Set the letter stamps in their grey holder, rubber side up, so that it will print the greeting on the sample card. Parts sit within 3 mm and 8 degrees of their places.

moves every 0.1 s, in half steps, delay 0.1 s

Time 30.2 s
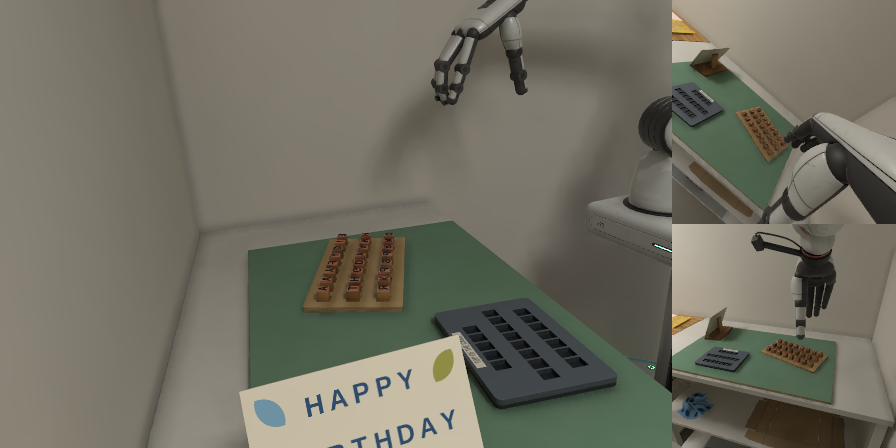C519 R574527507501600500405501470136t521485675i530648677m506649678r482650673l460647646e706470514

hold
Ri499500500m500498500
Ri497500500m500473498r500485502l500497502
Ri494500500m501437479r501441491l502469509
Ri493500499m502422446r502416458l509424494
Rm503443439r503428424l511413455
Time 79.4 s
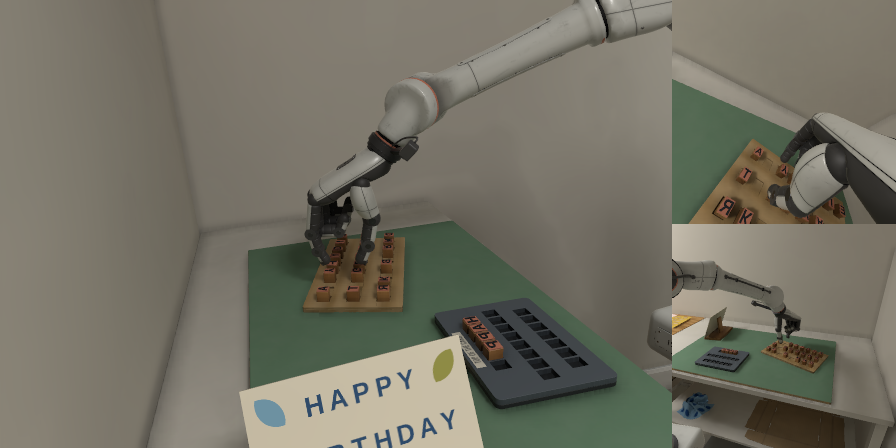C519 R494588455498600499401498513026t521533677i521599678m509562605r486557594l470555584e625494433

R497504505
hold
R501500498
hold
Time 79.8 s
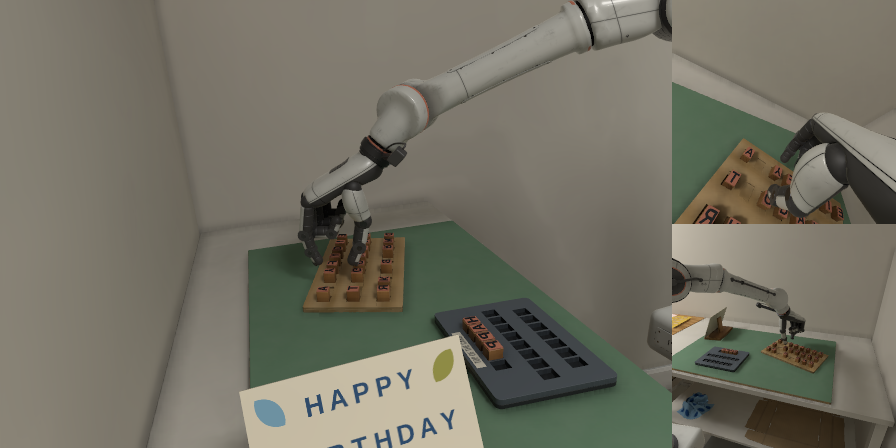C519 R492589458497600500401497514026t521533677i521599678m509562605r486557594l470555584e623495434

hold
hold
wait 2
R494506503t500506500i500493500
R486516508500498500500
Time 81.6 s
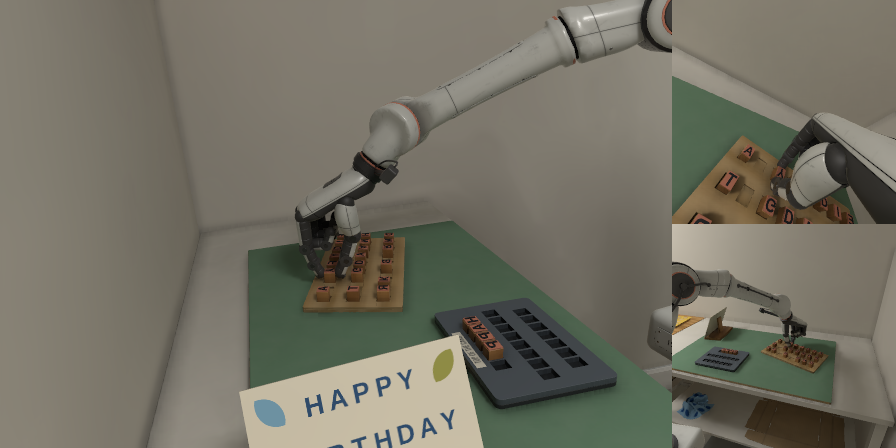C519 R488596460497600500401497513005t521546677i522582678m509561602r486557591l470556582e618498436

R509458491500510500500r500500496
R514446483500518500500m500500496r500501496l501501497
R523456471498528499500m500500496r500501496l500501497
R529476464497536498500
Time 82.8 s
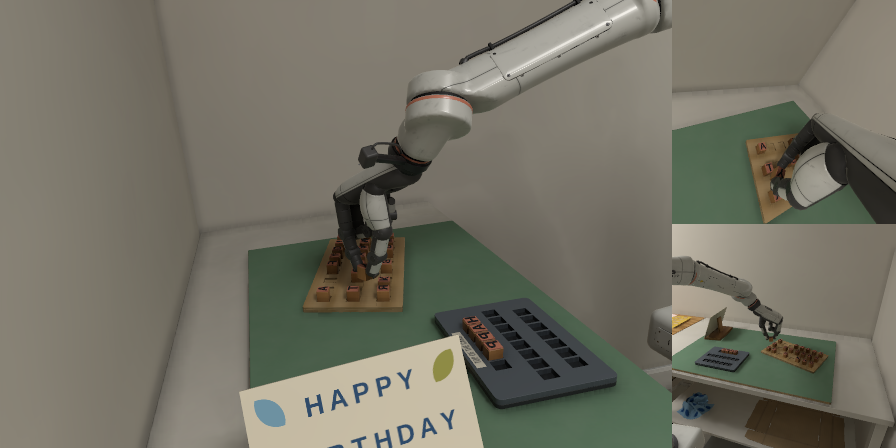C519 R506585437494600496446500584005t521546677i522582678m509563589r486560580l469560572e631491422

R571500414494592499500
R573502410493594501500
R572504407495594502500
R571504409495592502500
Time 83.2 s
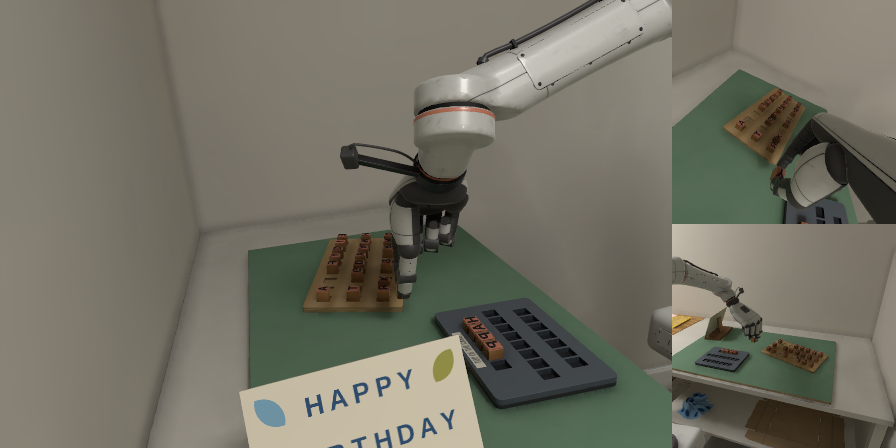C519 R520584418486599497512504599005t521546677i522582678m509563589r486560580l469560572e627493414

R572504407495596502500
R570502411496594503500
R571502409498594503500
R568504414499588502500
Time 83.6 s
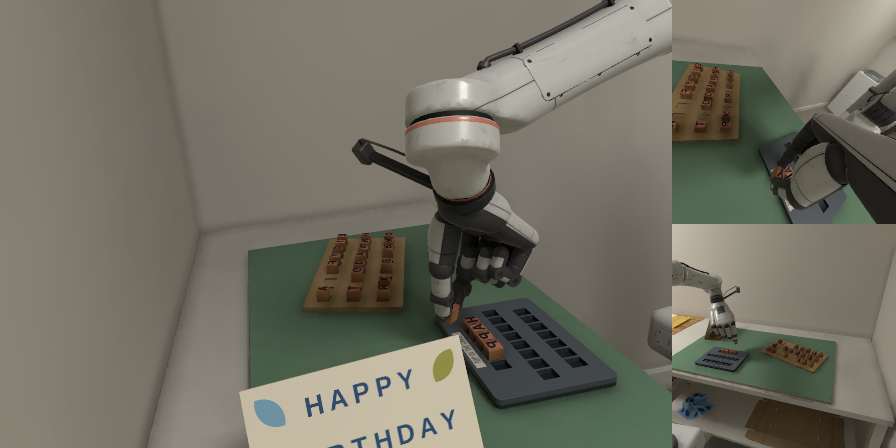C519 R533585401482598506567508573005t521546677i522582678m509563589r486560580l469560572e620498406

R562510422499582502500
R544514442497560501500
R527512467496534500500
R514506487497514498500
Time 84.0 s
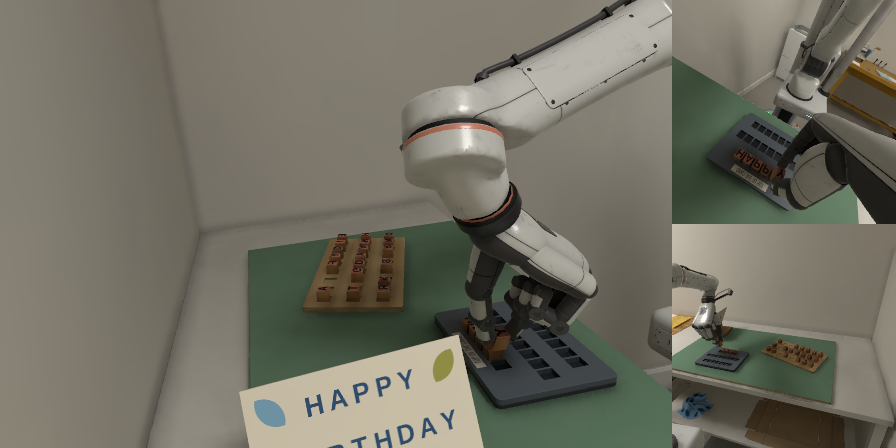C519 R545586385485597518596511525005t521546677i522582678m509563589r486560580l469560572e617501402

hold
hold
hold
hold
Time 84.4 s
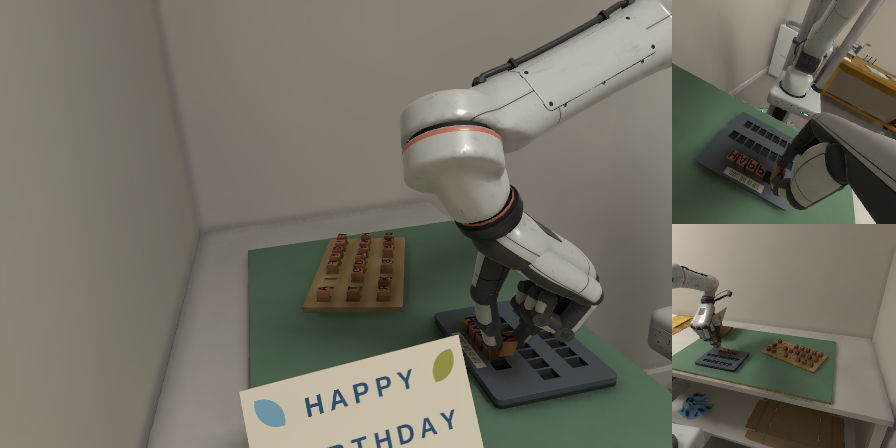C519 R547587383487598517598510518005t521546677i522582678m509563589r486560580l469560572e616502402

hold
R500502509498504499500
R497506517
R498514515499502502500
R501518507
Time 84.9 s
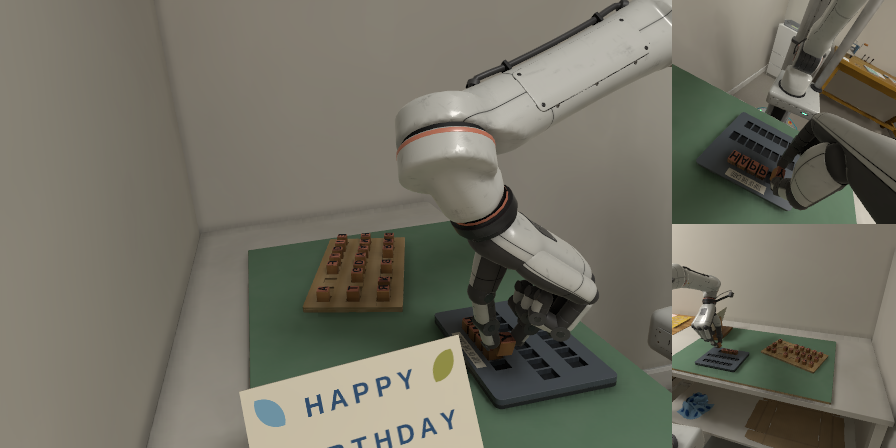C519 R546588385487598517598510517005t521546677i522582678m509563589r486560580l469560572e616502403

R503518504
R501516503
R502512501
R503508499
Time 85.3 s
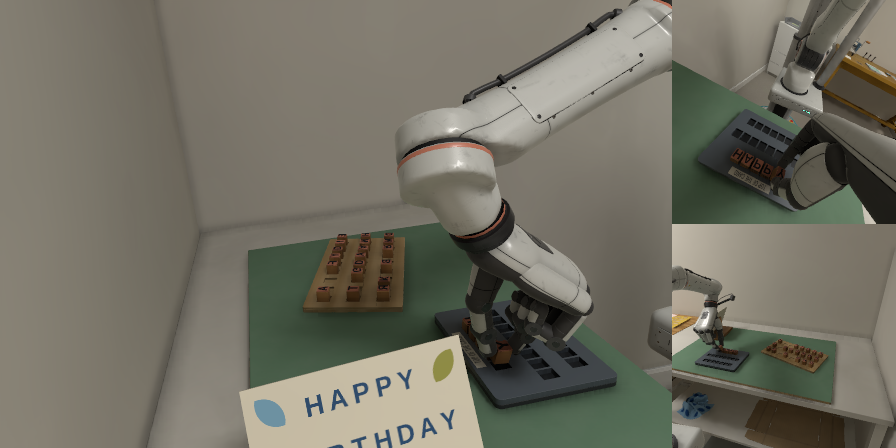C519 R546592386487598517598511516005t521546677i522582678m509563589r486560580l469560572e615502403

R507504499500500500500
R510500499498500499500
R503502502488500489500
R495504509478500478500
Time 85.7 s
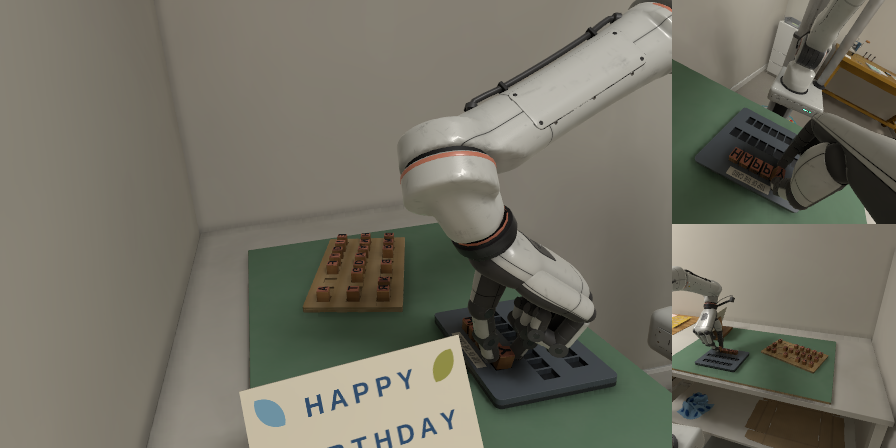C519 R547594385487598517598510516005t521546677i522582678m509563589r486560580l469560572e616502403

R491506516471500475500
R491506516471500477500
R494504510483500486500
R497502505497500496500
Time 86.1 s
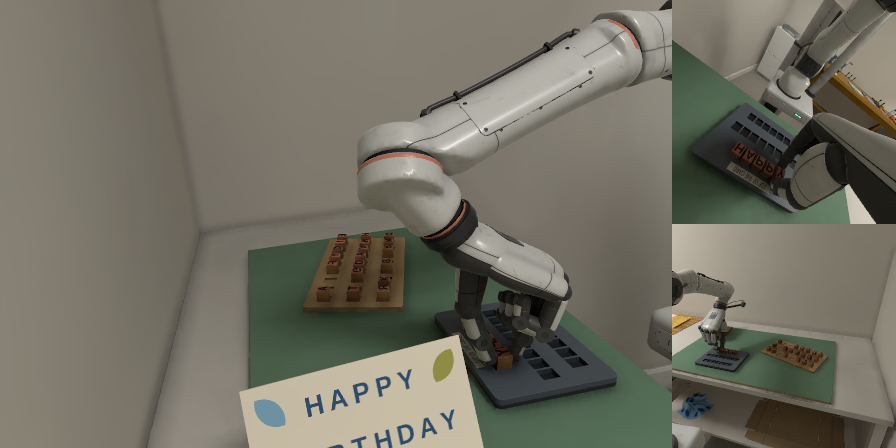C519 R546595386503600498599498516006t521545677i522581678m509563589r486560580l469560572e608506407

hold
hold
hold
Rt502515496i502486496r499501499
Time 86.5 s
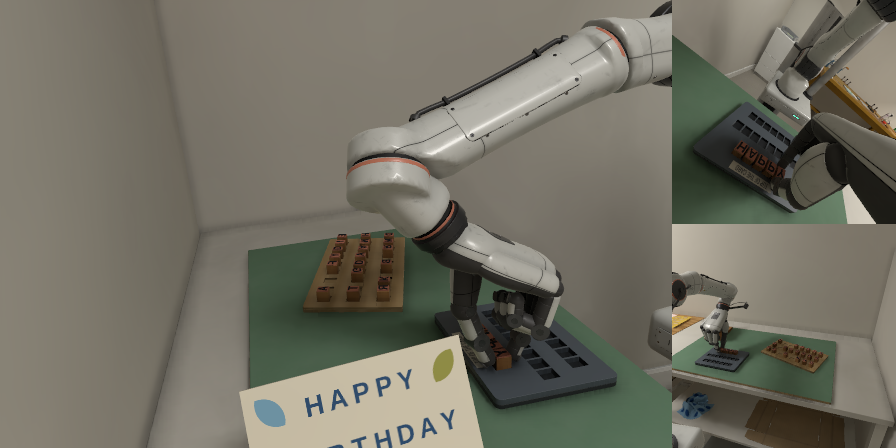C519 R546595387504600497599496516005t521546677i522582678m509563589r486560580l469560572e607507407

R502502501t501505499i501495499r500501500
R502500501t500499500i500501500r500499500
Rt500498500r500499500
R503498504t500497500i500501499
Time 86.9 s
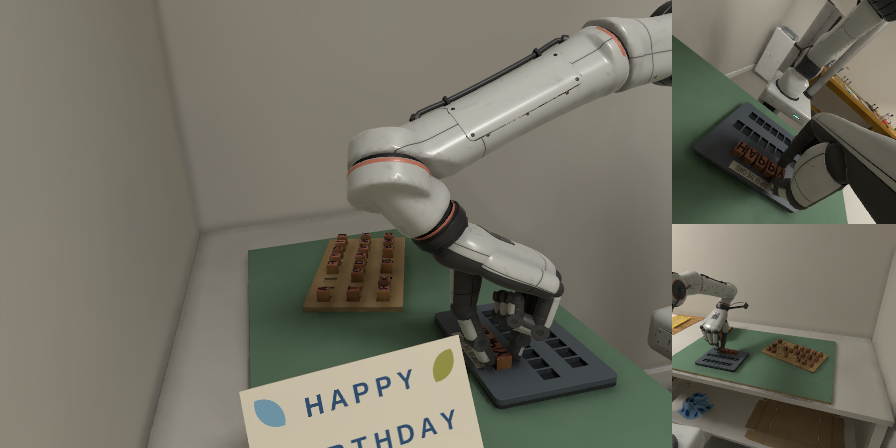C519 R546595387504600497599497516006t521546677i522583679m509563589r486561580l469560572e607507407

R503494502t500497500i500501499
R505482503t500494500i499507499m500499503r500500502l500499502
R505472503500498500500t501490500i499513500m500497505r500499503
R501472510500492500500i499514500m500499510r500498509l501497507
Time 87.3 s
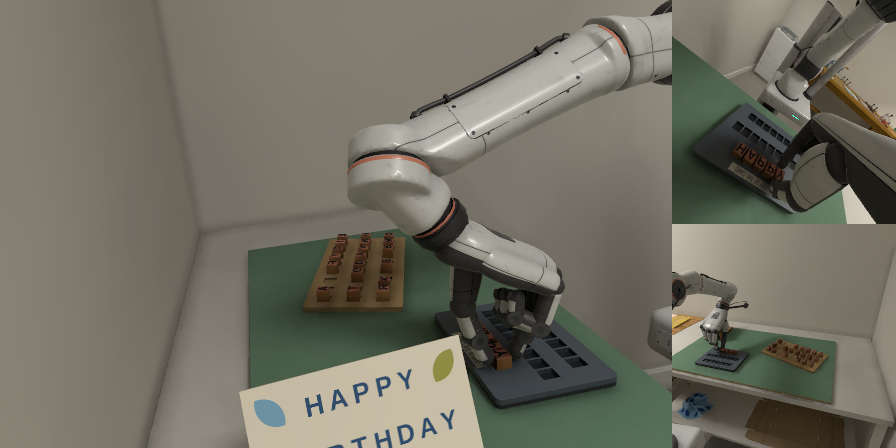C519 R546594387504600497599496516011t521541677i522586678m509563590r486560580l469559572e608506407

R497478519501480498500t500495500i499509500m500500506r500499506l501498504
R486478542503456499500t500499500m500500504r500499504l501498508
R477476565502430501500t500501500m499500503r500500503
R473482581503412504500l501499506
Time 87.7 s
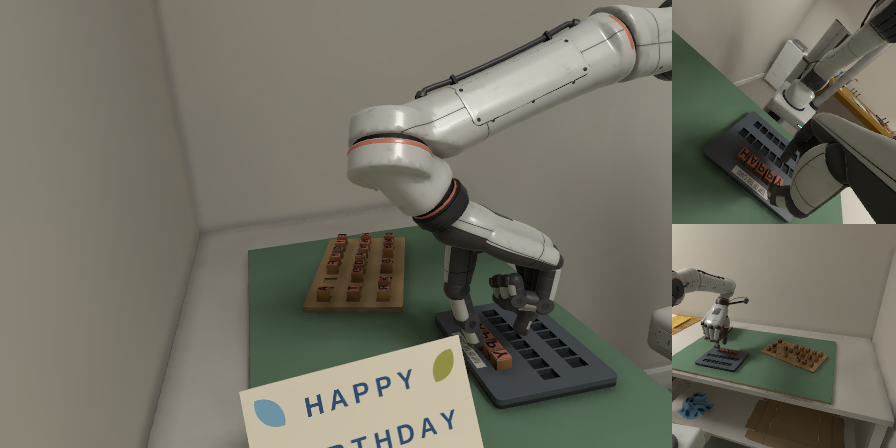C519 R545588392505600498595496532026t521533677i521599678m509562598r486558588l469556579e609505407

R470492586503406504500m500500503r500500503
R468496587504404505500i500499500m500500503r500500503
R468496587504406505500m500500503r500500503
R471496585503408504500m500500503
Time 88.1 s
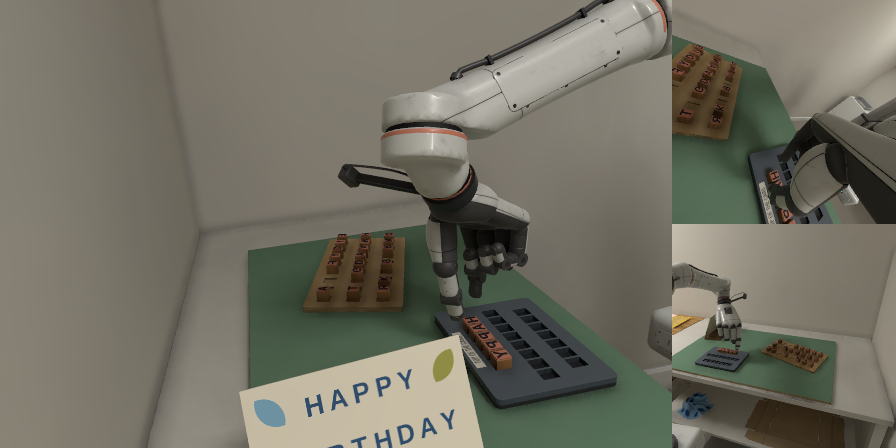C519 R538586410503600500553499585025t521534677i521600678m509561601r486558591l470555584e619498409

R471496585503410504500m500501503
R471496580502416505500
R472496578503414506500
R476496576503418506500
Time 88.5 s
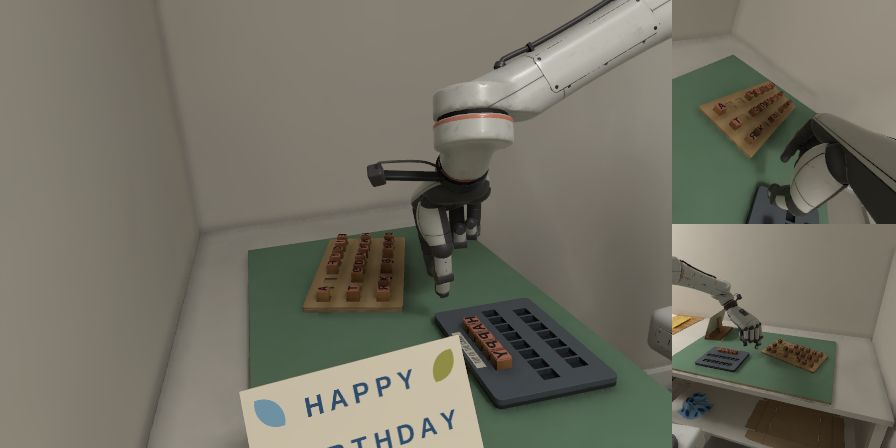C519 R532586428503600501490499599025t521534677i521600678m509561605r486558593l470555585e634490417

R476496576502418505500
R476496571502424505500
R481496558501438507500
R486498545501454507500
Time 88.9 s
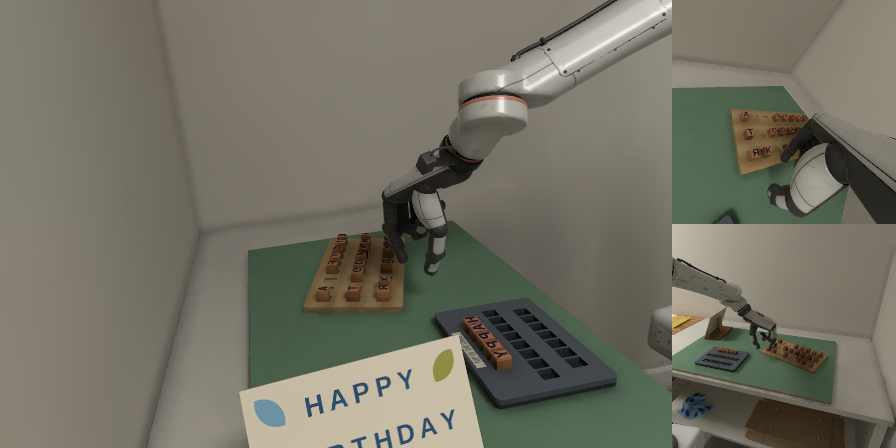C519 R526586444501600502435499576025t521534677i521600678m509562605r486558593l470555585e648486423

R488498539502462505500
R488496539502460505500
R489498537500462504500
R490502534498468503500
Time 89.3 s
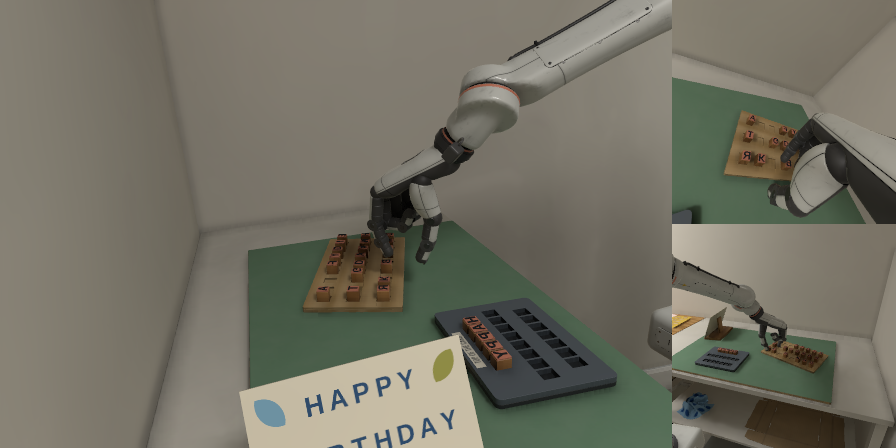C519 R523586452499600502415498553025t521534677i521600678m509562605r486558593l470555585e650486426

R489506533498470503500
R490506531500472504500
R490506531501472503500
R493508526499476502500
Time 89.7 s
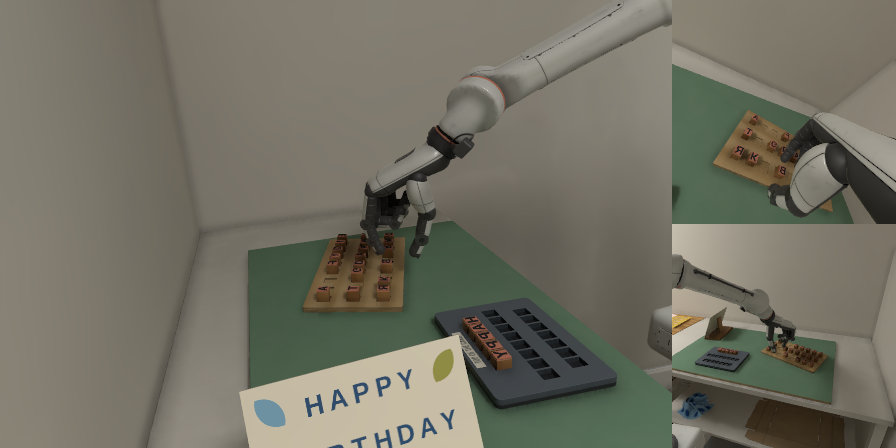C519 R521587459498600501405498530025t521534677i521600678m509562605r486558593l470555585e648486428

R495510518499484502500
R498508508499492502500
hold
hold
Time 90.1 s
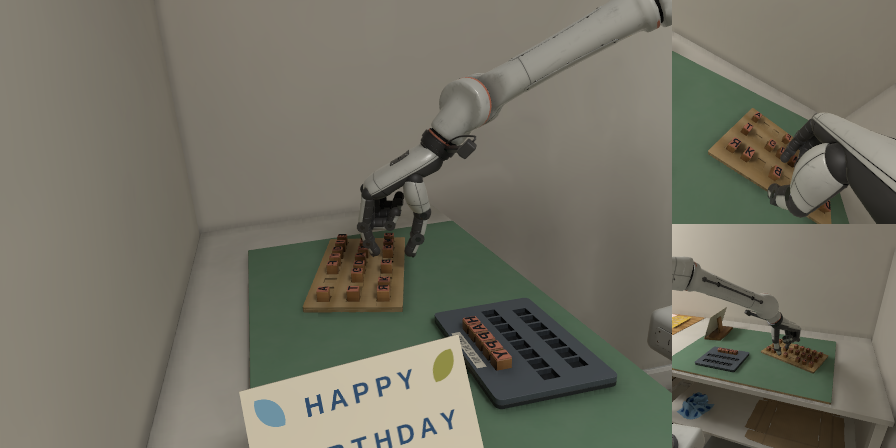C519 R519589463497600501401497515025t521534677i521600678m509562605r486558593l470555585e644487431

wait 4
R501498498
hold
hold
R500500500t500501500
R492508502t500505500i500495500
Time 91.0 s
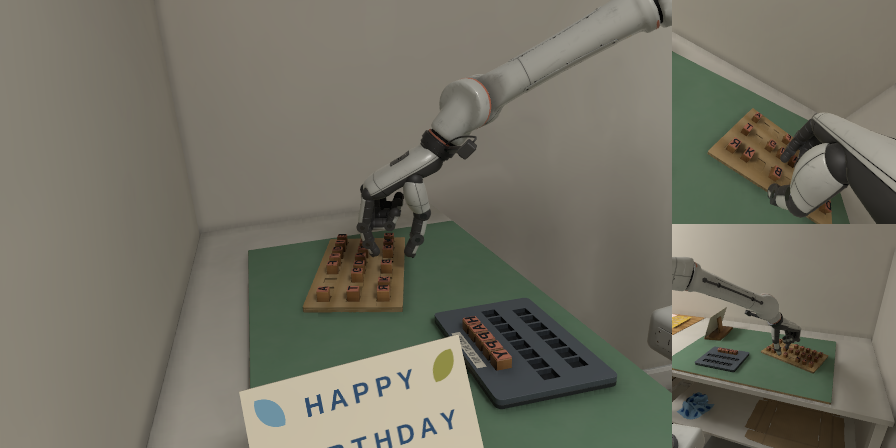C519 R519590463497600501401497514025t521534677i521600678m509562605r486558593l470555585e644487431

R485518506500502500500
R487524507t500505500i500495500
R490524506t500504500i500495500
R496518503t500504500i500495500
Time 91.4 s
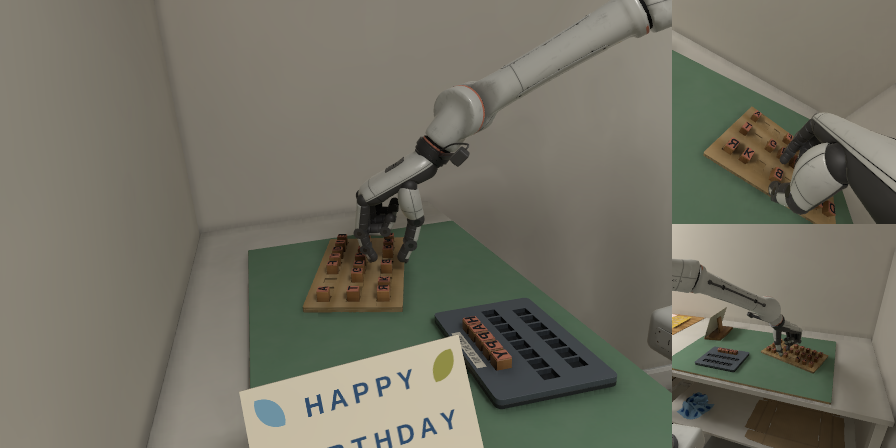C519 R517592464497600501401497515019t521538677i521596678m509562605r486558593l470555585e641488432

R499512502t500504500i500495500
R500504500t500504500i500495500
Rt499504500i500495500
Rt500504500i501494500
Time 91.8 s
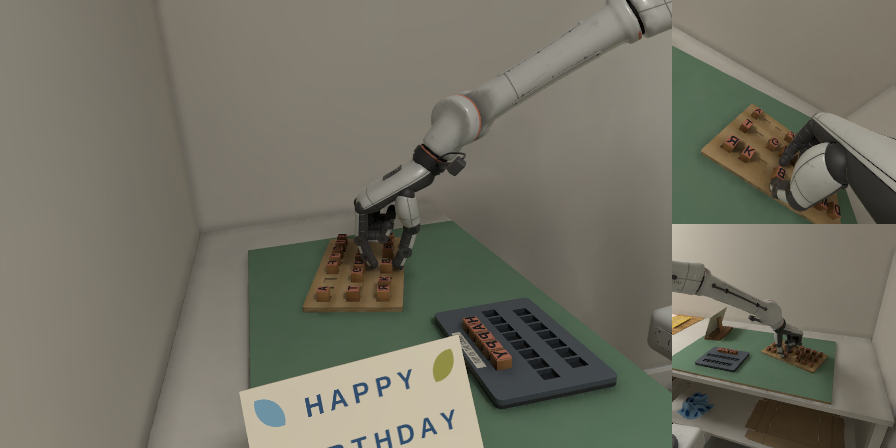C519 R515596465497600501401497515010t522544677i522590678m509562605r486558593l470555585e639489433

Rt500504500i501494500
Rt500500499i500499500
R503498499t501507498i501493498m500500499r500500499l500500499
R503492499t501514496i502486495m500499495r500500496l500500496
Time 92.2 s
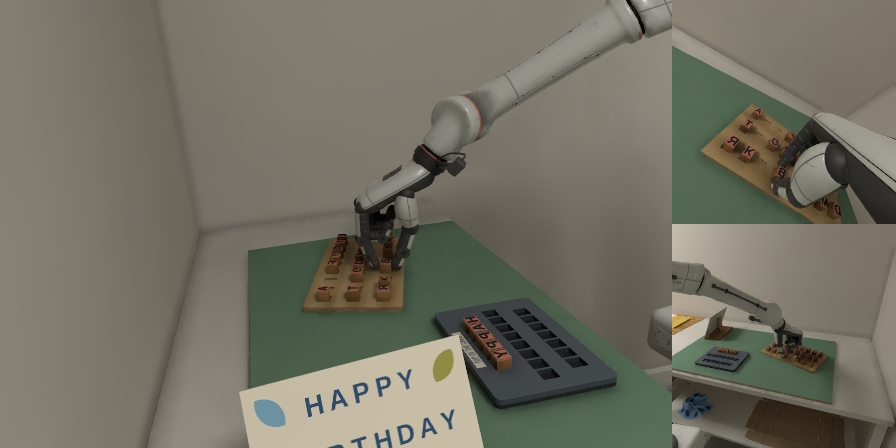C519 R515596465497600501401497515006t521546677i522586679m509562605r486558593l470555585e639489433

R503480499t502519494i503482493l501500496
R507460492500498500500m500500495r500500496l501501496
R515448481501496498500t502519494i503483494m500500495r500500496l501501496
R534454455505492496500r499500496
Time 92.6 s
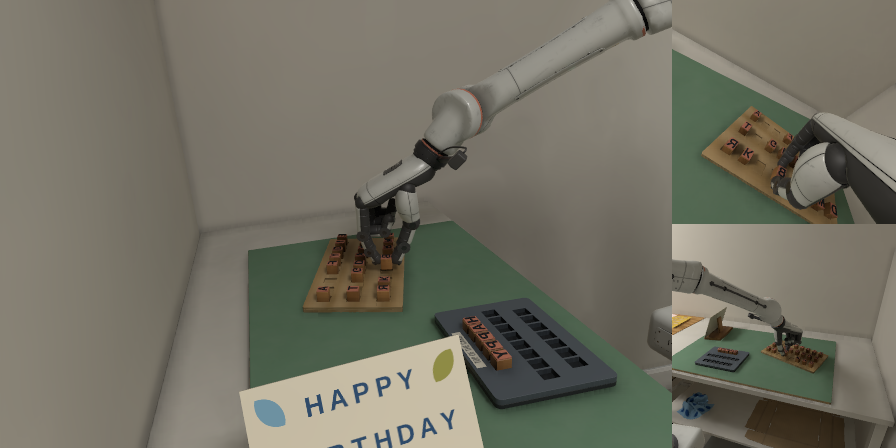C519 R516594464497600501401497515004t521547676i523584678m509561601r486557590l470555581e641488432

R551472432508488493500m500500496r499501496l501501497
R560488417509484491500i502482494m500500496r500501496l500501497
R564496410508482490500
R567500409508482490500m500500496r500501496l500501497
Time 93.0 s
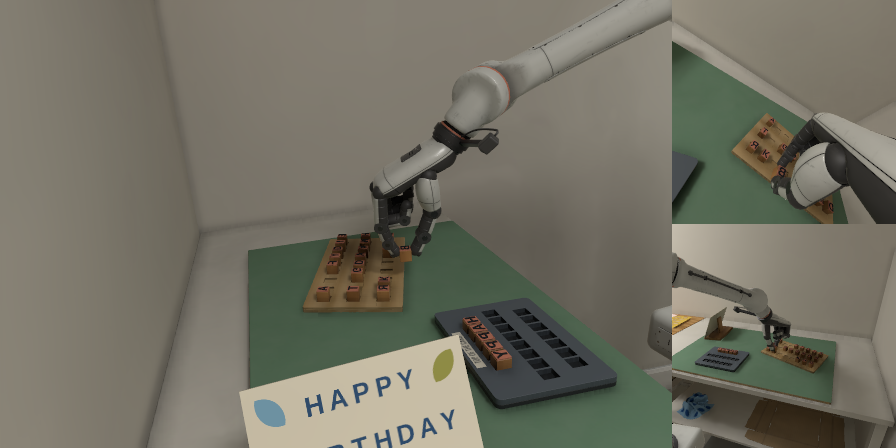C519 R525585451500600506400500507004t521548676i523584678m509562595r486558584l470557577e653485427

R567500409508482490500
R567500409510482490500m500501497r499501497l500501498
R568502407510482490500
R562508418508484490500m500502498r499502499l500501499
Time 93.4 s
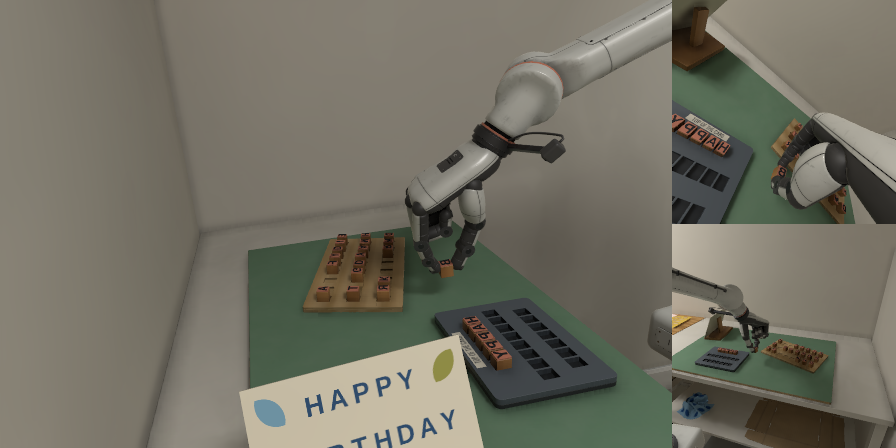C519 R538585435504599513400504495004t521548676i522584678m509562592r486559581l469558574e667484423

R554512427507486492500
R532512454503490495500
R517510477
R507508492497498496500
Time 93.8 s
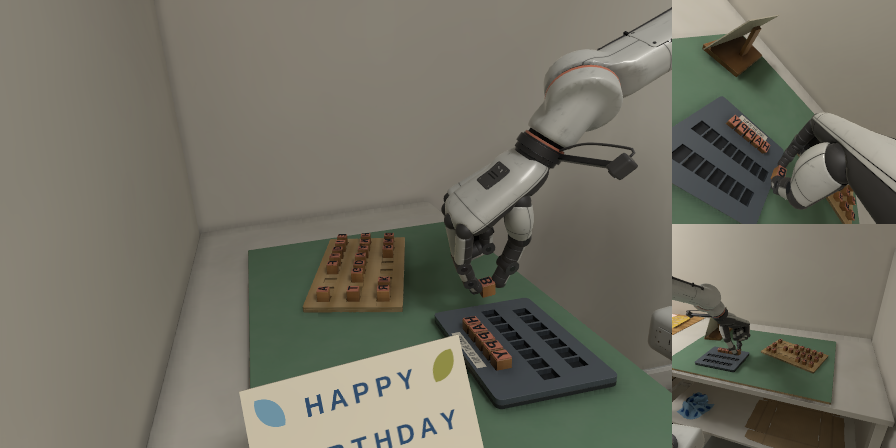C519 R550587418506598521402510484005t521548676i522584678m510564590r485560580l469559573e675485425

hold
hold
hold
hold
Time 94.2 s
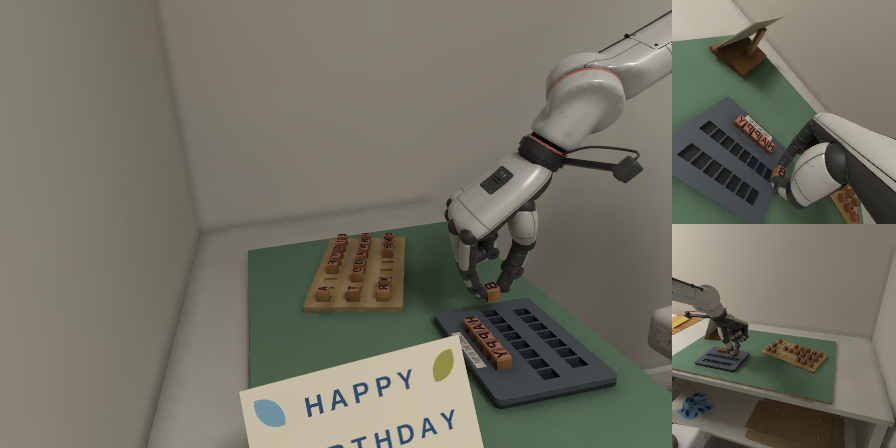C519 R551588417507598520402511483005t521548676i522584678m510564590r485560580l469559573e674485425

hold
hold
hold
R499500502
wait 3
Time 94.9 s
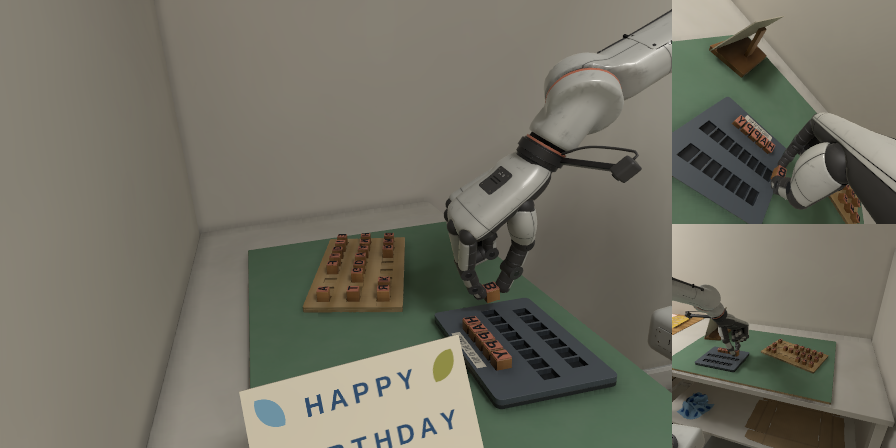C519 R551588417508598520402511483005t521548676i522584678m510564590r485560580l469559573e674485425

R503510499501502503500
R504522497501502507500
R504524497
R501518498
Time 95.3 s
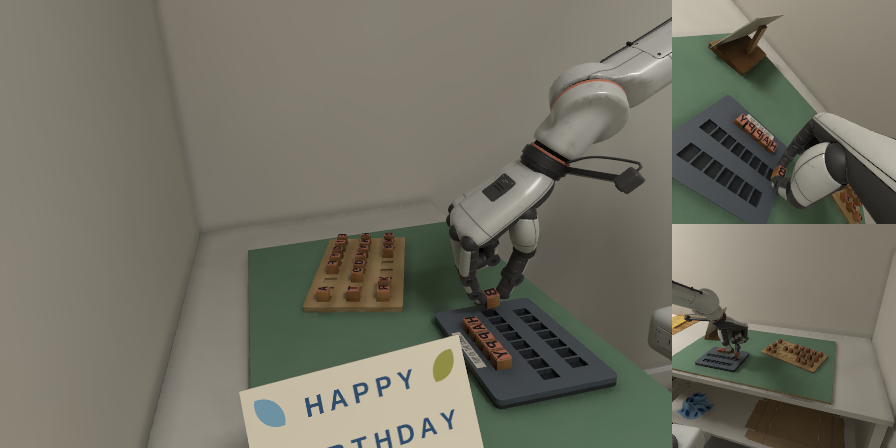C519 R551591416505598520402508484005t521548676i522584678m510564590r485560580l469559573e674485425

R500512500
R500508500
R497504496
R497504494499500502500
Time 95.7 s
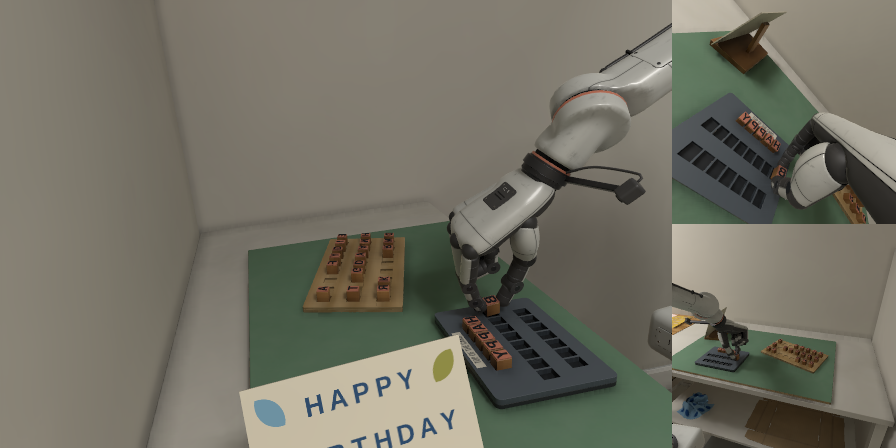C519 R551594416505598520402508484005t521548676i522584678m510564590r485560580l469559573e673485425

R498504499488500505500
R503504506479500509500
R504504514476502510500
R502504513475502509500
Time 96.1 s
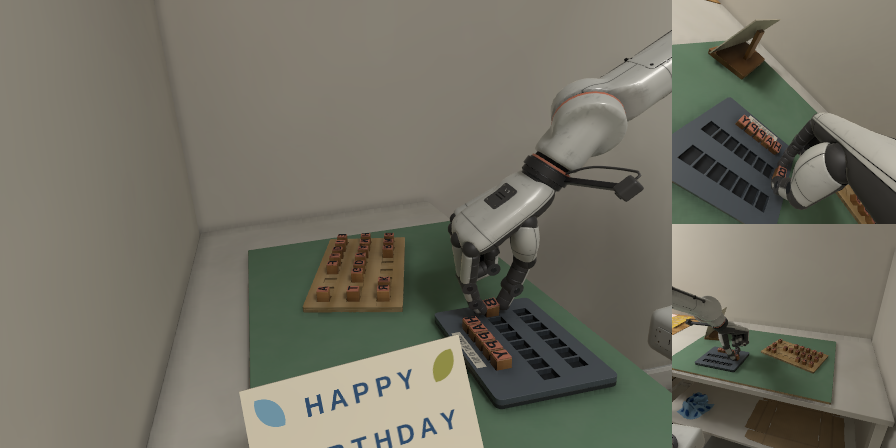C519 R551595416501599511401502484005t521547676i522584678m510564589r485560580l469559573e675485424

R502504513476500507500
R502500513480500507500
R502498508
hold
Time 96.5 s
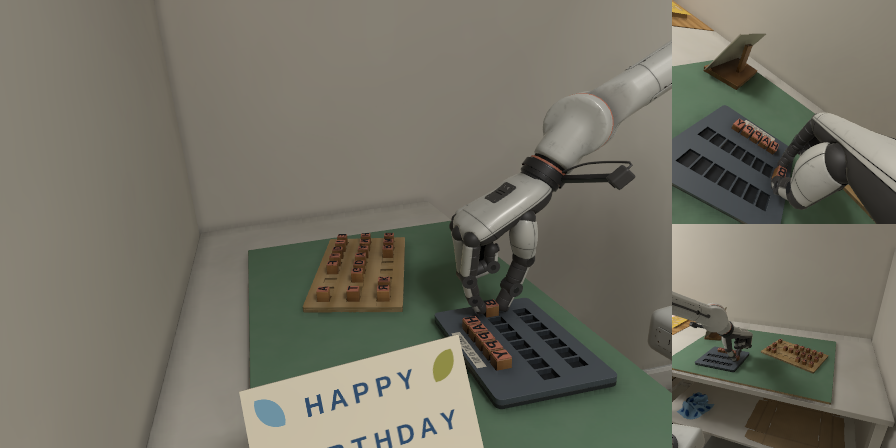C519 R551595417496600496401495484005t521547676i522584678m510564589r485560580l469559573e677485423

R502500501502500501500
hold
hold
Rt504519494i503483494r500501499
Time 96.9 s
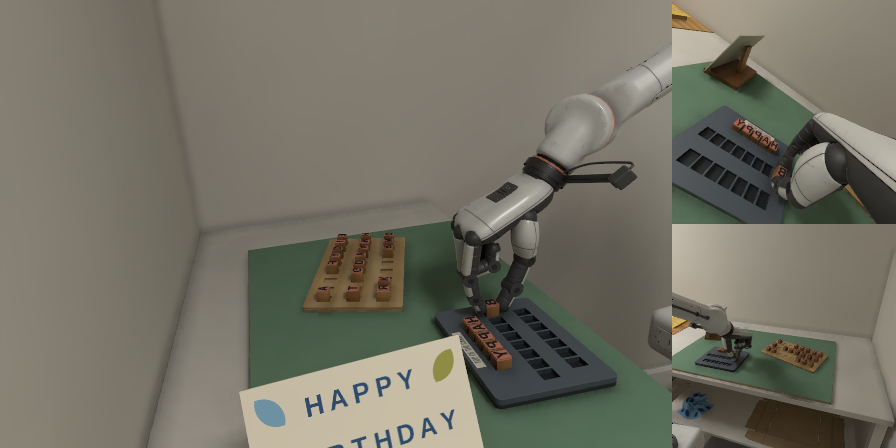C519 R551595417495600495401494484005t521547676i522584678m510564589r485560580l469559573e678485422

Rt503514496i502487496
Rt501505499i501496499r500500499
R500500500t499500500i499500500r500499500
Rt499499500i499501500
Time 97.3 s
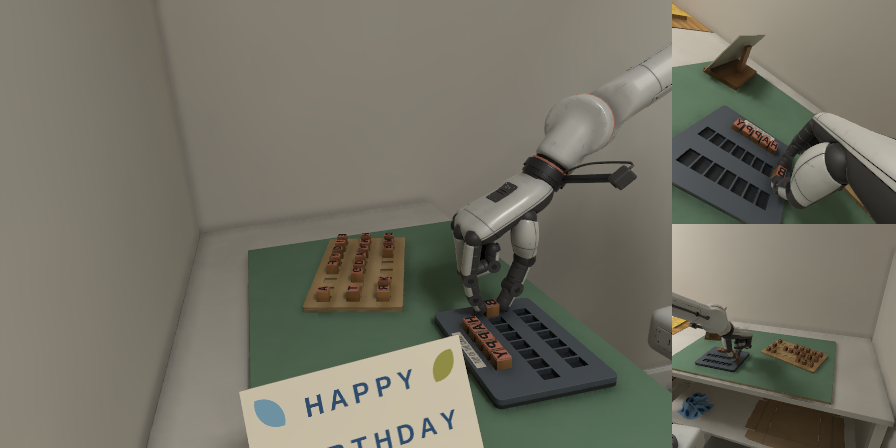C519 R551595417495600496401494484006t522547676i523585678m510564589r486561579l469559572e678485422

Rt499498500i499502500
R502498501t500497500
R502494501t500494500i500506500m500499502r500500502l500499502
R504484500t500488500i500512500m500501505r500499505
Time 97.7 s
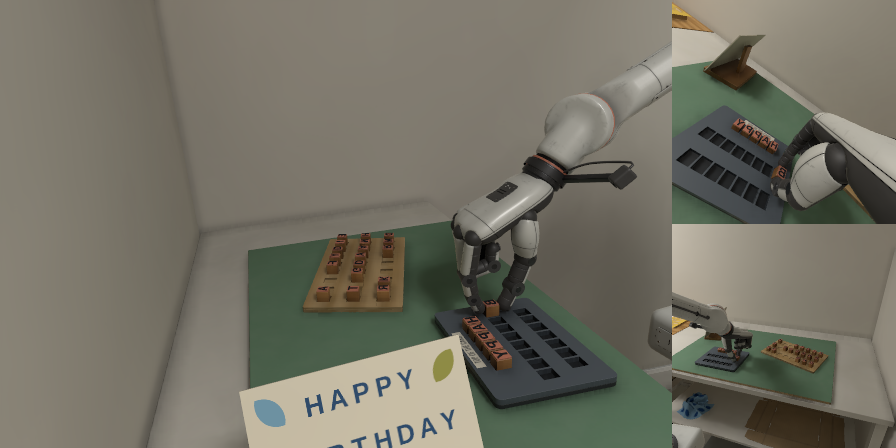C519 R551595417495600496401494484010t521544676i522587678m510564589r486560580l469559572e678485422

R503472502t500491500m499500507l501497507
R498472508500502500500i499507500m500496508r500498509l501499504
R488478521m499498509l501498507
R469478543501504498500r500500505l501499506
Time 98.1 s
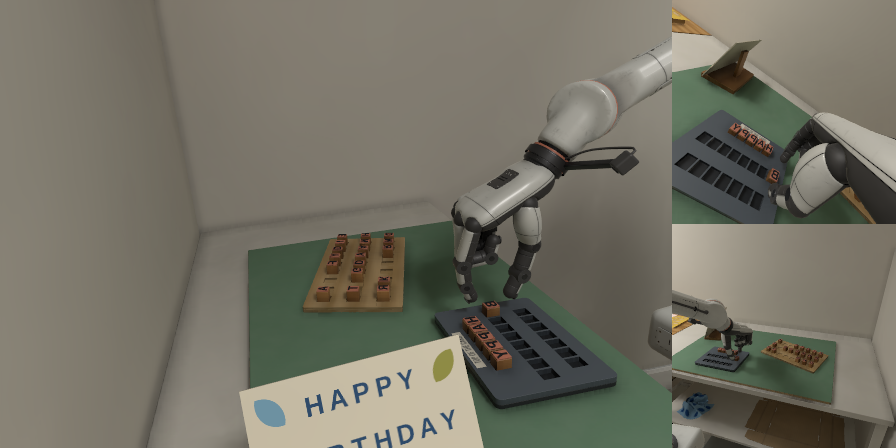C519 R552591418494600496401494485024t521535676i522598678m509563597r486558586l469557578e680486422

R451474564501508498500m500502505r500500503l501498504
R439482581501510498500m500500503r500500503l501500502
R438494587503510499500m500500503l501500501
R436498586502510501500
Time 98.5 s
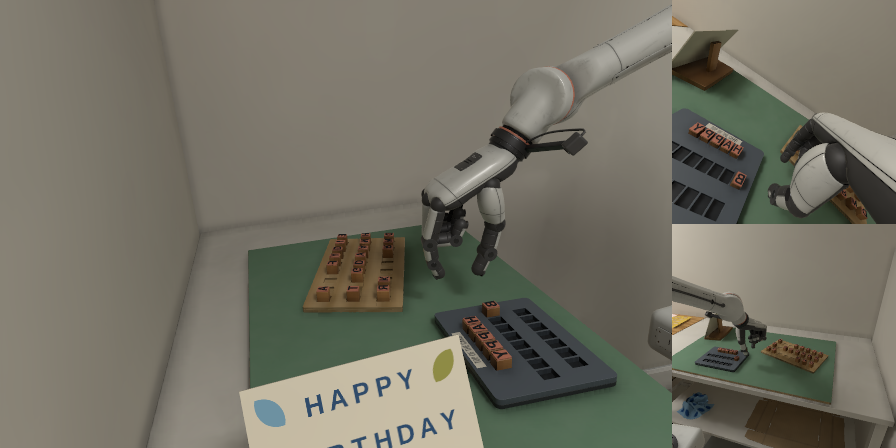C519 R542586431496600496401495490025t521534676i521599678m509562604r486558592l470555583e671485422

R435500588502510501500l500500501
R435500588503512502500
R435500588503512502500
R437498584503510502500
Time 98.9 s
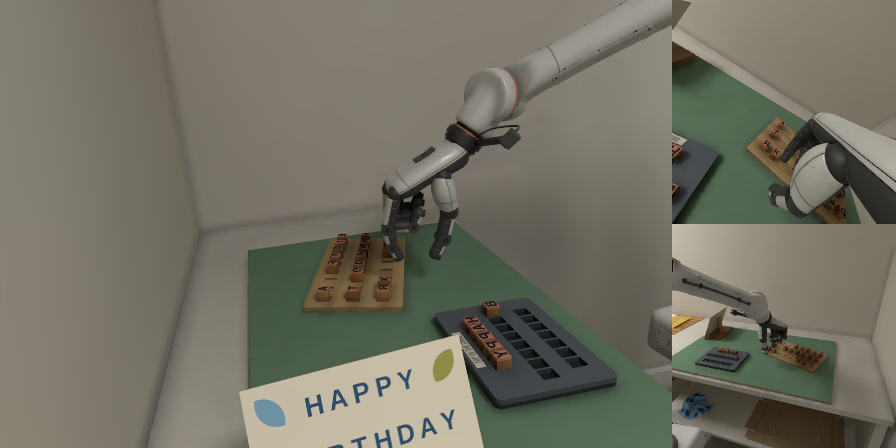C519 R528586450496600497400496497025t521534676i521599678m509562605r486558593l470555584e654485427

R435498588503510502500
R435498588503510502500
R437498584503512502500
R435498588503512502500
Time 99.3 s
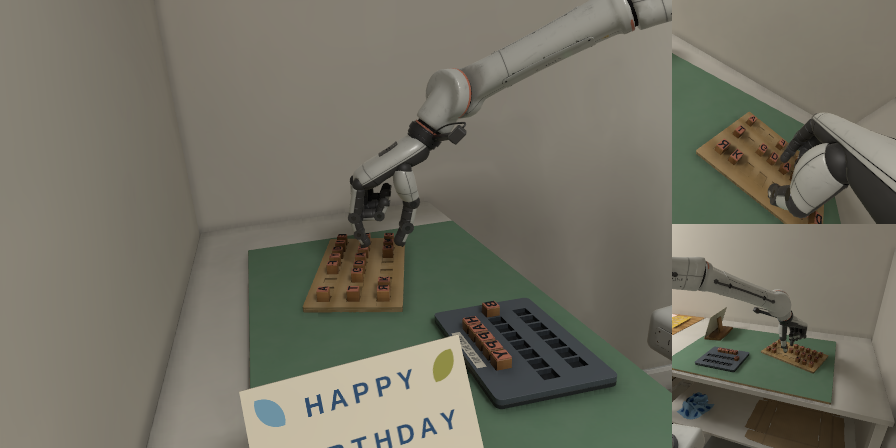C519 R515586468497600498400497504025t521534676i521599678m509562605r486558593l470555585e639489435

R437500584503510502500
R443506578503510502500
R450512566503508502500
R469514540503506504500
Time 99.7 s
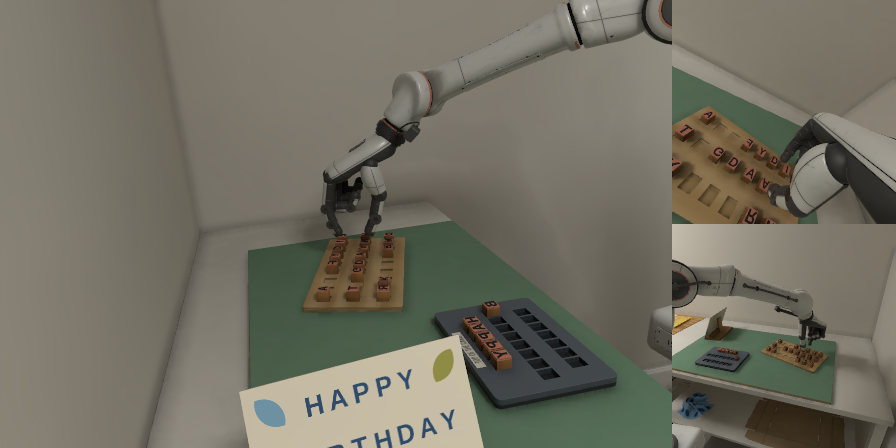C519 R501587487498600499401498512025t521534676i521599678m509562605r486558593l469555585e625496444

R485512519
hold
R501498498503500502500
hold
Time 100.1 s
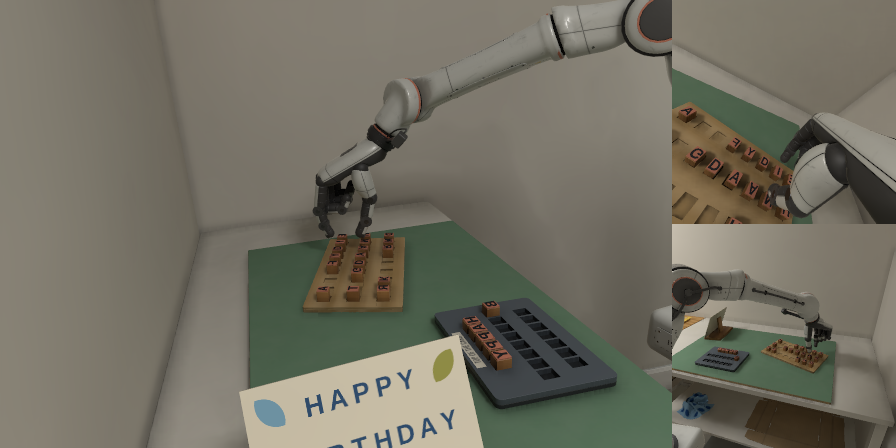C519 R497590493497600500401497514025t521534676i521599678m509562605r486558593l469555585e620500447

hold
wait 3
R504496497
hold
hold
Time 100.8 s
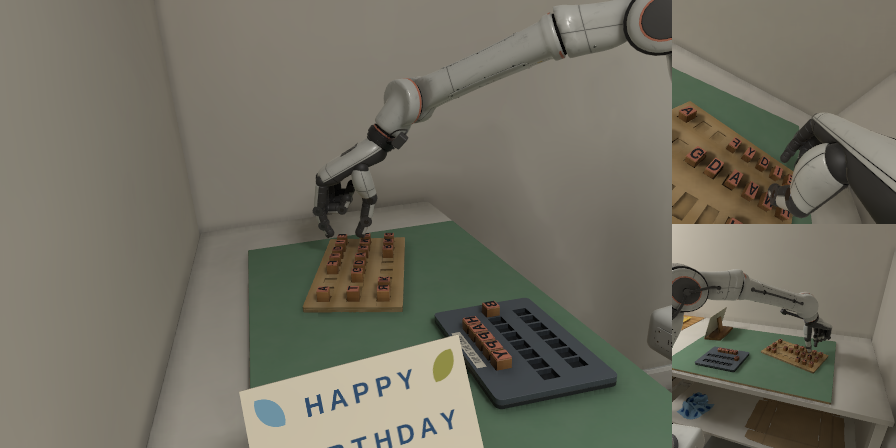C519 R497590493497600501401497514025t521534676i521599678m509562605r486558593l469555585e621499447

hold
R494506503t500504500i500494500
R484516507
R486524508t500504500i500494499
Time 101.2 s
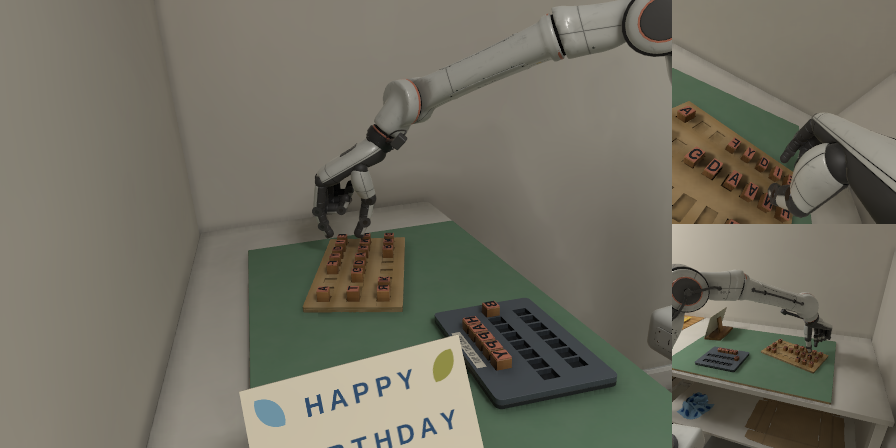C519 R496591494497600501401497514022t521536676i521597678m509562605r486558593l469555585e620500447

R491524504t500504500i500493499
R496518503i500494500
R500510500t500503500i500496500
R503504499t500504500i500496500
